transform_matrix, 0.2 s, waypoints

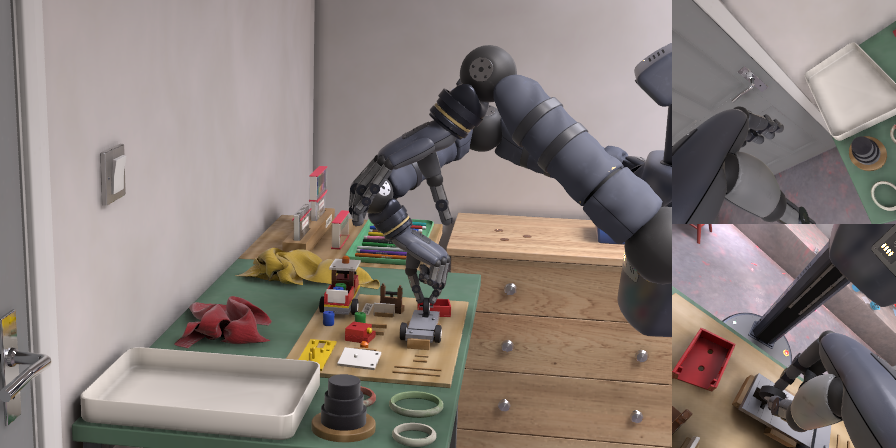R 466 -142 920, 0 0 -100, -99 11 0, 0, tips 15 35 124, 16 57 126, 7 44 65, -10 41 59, -21 41 53. L 520 390 1200, 0 0 -100, -100 0 0, 96, tips 15 12 123, 21 -106 124, 4 -106 125, -13 -107 122, -28 -104 102. Camera 533 1865 1550, 5 -97 -24, -100 -6 2
right matrix: -0.109 -0.994 0.002 0.466 -0.994 0.109 0.003 -0.142 -0.003 -0.001 -1.000 0.920; gripper: 0.000; thumb: 0.015 0.035 0.124; index: 0.016 0.057 0.126; middle: 0.007 0.044 0.065; ring: -0.010 0.041 0.059; little: -0.021 0.041 0.053
left matrix: 0.000 -1.000 -0.001 0.520 -1.000 0.000 0.000 0.390 0.000 0.001 -1.000 1.200; gripper: 0.096; thumb: 0.015 0.012 0.123; index: 0.021 -0.106 0.124; middle: 0.004 -0.106 0.125; ring: -0.013 -0.107 0.122; little: -0.028 -0.104 0.102

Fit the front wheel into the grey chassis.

right matrix: -0.118 -0.993 0.002 0.466 -0.993 0.118 0.003 -0.142 -0.003 -0.001 -1.000 0.907; thumb: 0.016 0.042 0.123; index: 0.017 0.052 0.124; middle: 0.006 0.044 0.066; ring: -0.010 0.041 0.058
left matrix: -0.001 -1.000 -0.001 0.520 -1.000 0.001 0.000 0.390 0.000 0.001 -1.000 1.201
